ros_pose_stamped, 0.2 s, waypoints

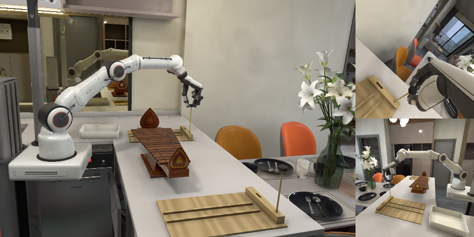R 751 498 233, 3 2 -100, 94 34 3, 24, tips 21 43 177, 33 88 178, 9 88 178, -14 57 89, -30 56 80. Base. Camera 444 -1320 589, 12 96 -24, 99 -11 5
pose: {position: {x: 0.7511, y: 0.4980, z: 0.2332}, orientation: {x: 0.574, y: 0.819, z: 0.014, w: 0.007}}
gripper: {position: 0.0240}
thumb: {thumb_x: 0.0214, thumb_y: 0.0427, thumb_z: 0.1765}
index: {index_x: 0.0334, index_y: 0.0880, index_z: 0.1780}
middle: {middle_x: 0.0087, middle_y: 0.0879, middle_z: 0.1778}
ring: {ring_x: -0.0137, ring_y: 0.0571, ring_z: 0.0893}
little: {little_x: -0.0298, little_y: 0.0555, little_z: 0.0804}
base: {forward: 0.0000, left: 0.0000, turn_left: 0.000}

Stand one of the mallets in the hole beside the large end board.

pose: {position: {x: 0.7483, y: 0.4969, z: 0.2654}, orientation: {x: 0.573, y: 0.819, z: 0.013, w: 0.007}}
gripper: {position: 0.0090}
thumb: {thumb_x: 0.0214, thumb_y: 0.0472, thumb_z: 0.1757}
index: {index_x: 0.0329, index_y: 0.0855, index_z: 0.1773}
middle: {middle_x: 0.0087, middle_y: 0.0855, middle_z: 0.1770}
ring: {ring_x: -0.0137, ring_y: 0.0577, ring_z: 0.0863}
little: {little_x: -0.0299, little_y: 0.0565, little_z: 0.0779}
base: {forward: 0.0000, left: -0.0001, turn_left: 0.000}
